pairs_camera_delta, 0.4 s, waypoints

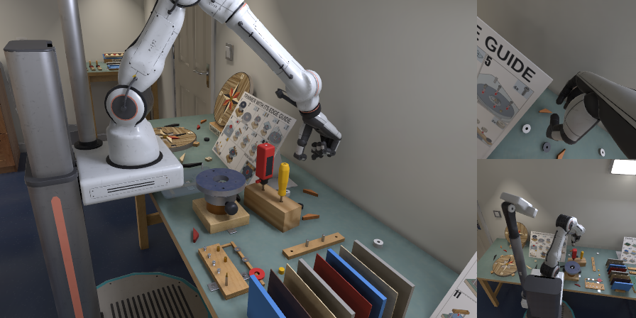R 240 6 1177, -19 91 38, 84 -5 54, 15, tips 24 41 155, 24 92 157, 9 62 105, -14 57 94, -30 55 84. Base. Camera 1434, 4 -91 -41

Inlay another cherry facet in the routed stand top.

position x=+9 y=+85 z=+48 rotation rx=+6.9 ry=-12.0 rz=-18.3 grip=-3 thumb thumb_x=+0 thumb_y=+2 thumb_z=+0 index index_x=+1 index_y=-4 index_z=-1 middle middle_x=+0 middle_y=+0 middle_z=+0 ring ring_x=+0 ring_y=+0 ring_z=+0 little little_x=+0 little_y=+0 little_z=+0 | base forward=+0 left=+0 turn_left=+0.0
